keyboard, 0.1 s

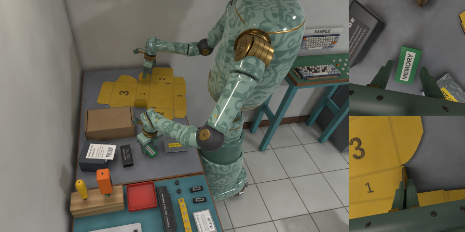R -125 942 1231, -24 96 -11, 1 11 99, 3. L -60 964 714, -5 100 5, 75 0 66, 56. Base. Camera 990, 4 72 69, 100 -6 0

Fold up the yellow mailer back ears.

R> d2 f1 s3 e2 L> d5 r9 w9 k1 q3 x6
